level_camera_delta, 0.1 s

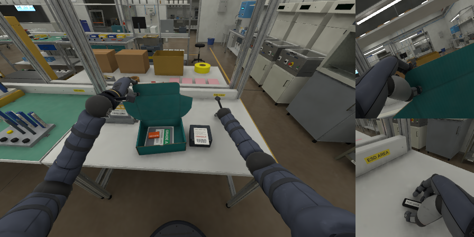R 309 578 670, -22 79 58, 92 -3 38, 25, tips 16 18 124, 15 72 126, 6 44 74, -10 40 66, -21 39 59. L -195 293 511, 27 70 67, 8 67 -73, 10, tips 15 -34 125, 24 -59 125, 7 -59 125, -10 -40 66, -21 -39 60. Base. Camera 593, 0 68 73, 100 0 0

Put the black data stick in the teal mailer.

R501502499500500500494t499504500i500494500m500500500r500500500l500500500 L502502489517500502499t500499500i500501500m500500501l500500500 B500500500
